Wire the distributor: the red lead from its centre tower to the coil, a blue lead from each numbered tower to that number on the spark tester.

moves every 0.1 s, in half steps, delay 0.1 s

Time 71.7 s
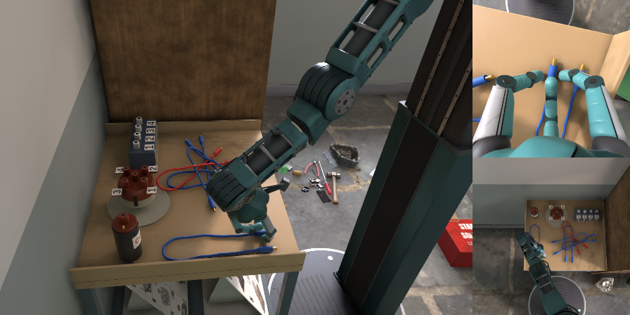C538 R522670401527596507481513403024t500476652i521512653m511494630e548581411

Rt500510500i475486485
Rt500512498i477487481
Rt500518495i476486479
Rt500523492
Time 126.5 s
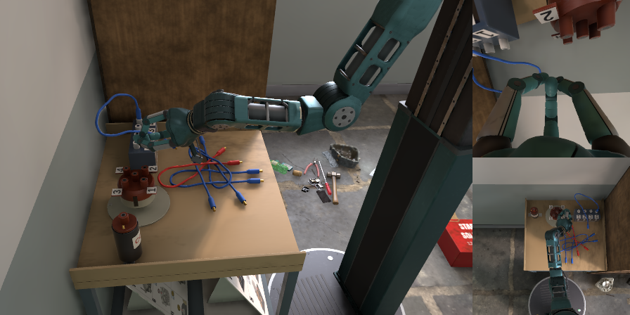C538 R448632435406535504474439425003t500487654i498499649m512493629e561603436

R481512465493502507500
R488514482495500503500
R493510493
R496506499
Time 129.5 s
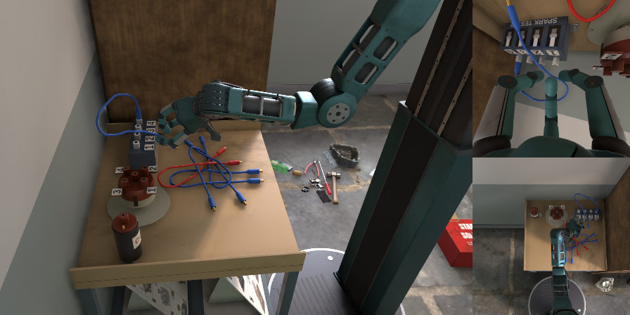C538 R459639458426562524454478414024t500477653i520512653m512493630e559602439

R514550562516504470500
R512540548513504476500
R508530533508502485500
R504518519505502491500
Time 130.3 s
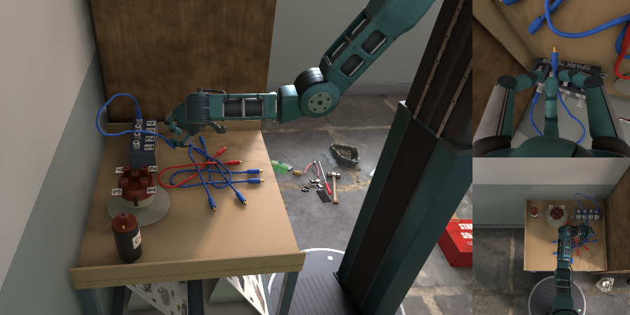C538 R463652475445575537448503415024t500477653i520512653m512493630e550598442

R498508502500500502500
R493518505499498506500
R491530509501498508500
R489536509501498508500
R491534507501498506500
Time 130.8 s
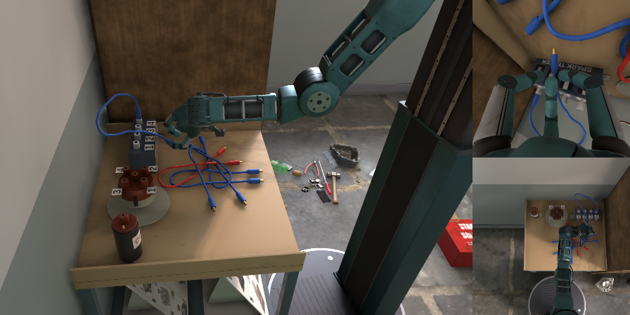C538 R462656476442573536449502414024t500477653i520512653m512493630e550598442

R493528505
R496518501
R498510500
R500506500
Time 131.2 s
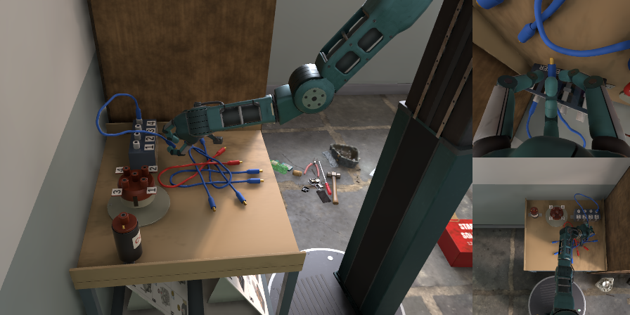C538 R460661477440571536449501414024t500477653i520512653m512493630e547596443

hold
hold
hold
Rt500511500i491495499
Ri485491492
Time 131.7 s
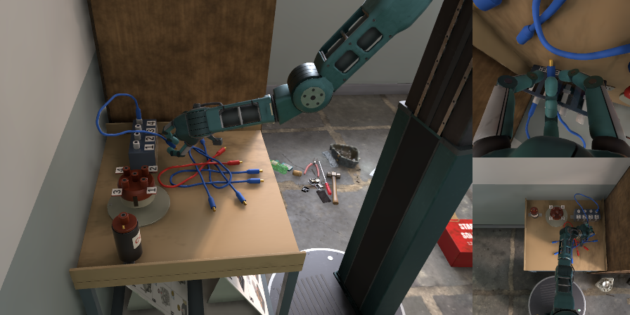C538 R460662477440571536449501414023t500477653i520512653m512493630e546595443

Ri485491492
Rt500504499i485491491
Rt500507497i486492490
Rt500512495i486492490
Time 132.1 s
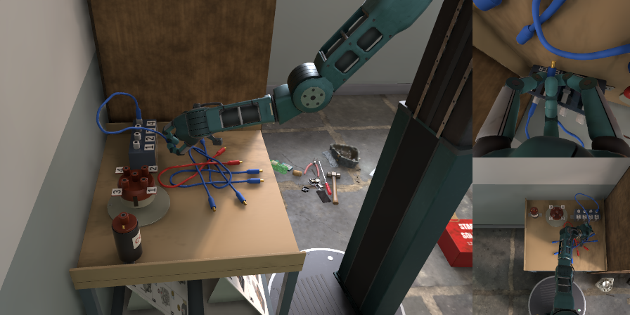C538 R460662477440571536449501414011t500483655i510506648m512493630e546595443

Rt500516492i486492490
Rt500520489
Rt500522489
Rt500523488
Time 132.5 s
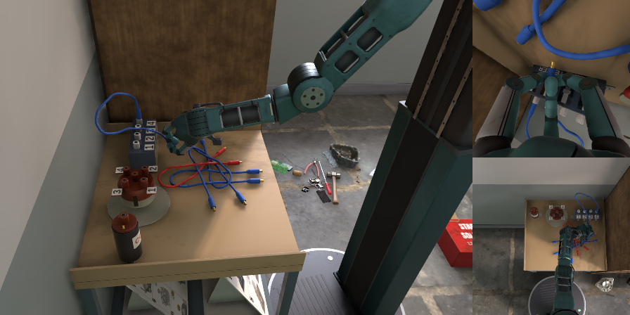C538 R460662477440571536449501414010t500485654i510506648m512493630e546595443

hold
hold
hold
hold
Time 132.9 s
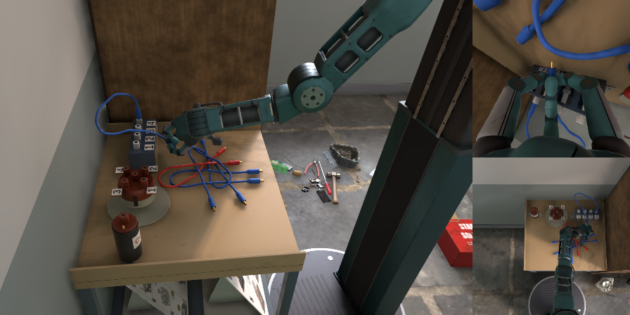C538 R460662477440571536449501414010t500487654i511507648m512493630e546595443

R500496500
R502488498
R505474495498500502500
R503460490497498506500
R503442480496496514500
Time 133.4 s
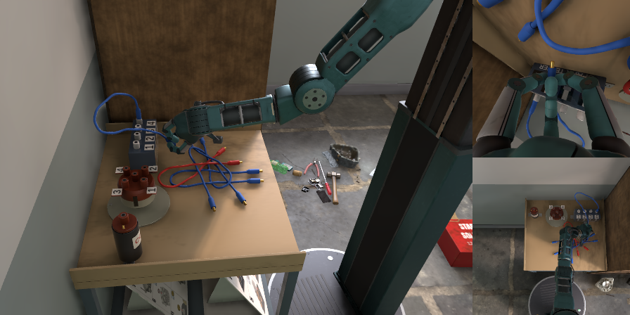C538 R460660476440571536449500414010t500487654i511507649m512493630e548597443

R500432470495496520500
R494424455493494525500
R488424442492494531500
R482434427489492533500
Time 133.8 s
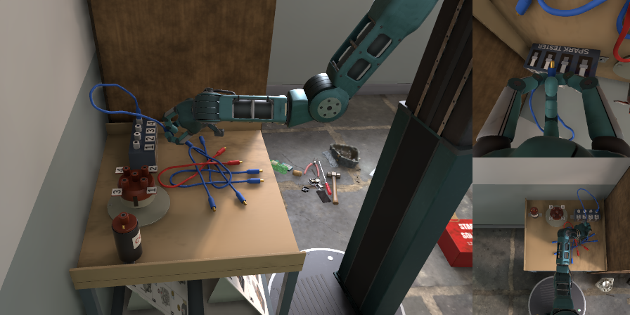C538 R460646470430565531452491413010t500487654i511507649m512493630e557601441

R475446416487492533500
R468460407486492530500
R465472400486492528500
R463484400486492526500
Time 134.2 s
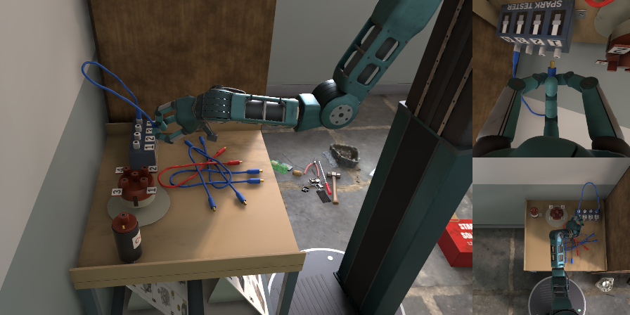C538 R455634453416550522461474412010t500487654i511507649m512493630e561603438

R465494404487494522500
R467504417487494518500
R471508433490494513500
R476512456495496509500
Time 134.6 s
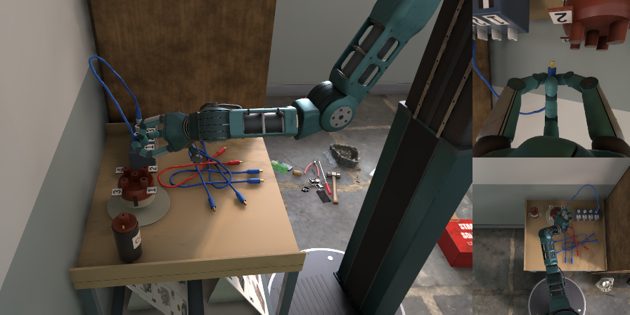C538 R447632434408537515470460413010t500487654i511507649m512493630e557600432

R483514474497498506500
R489512488
R494508497
R498504502
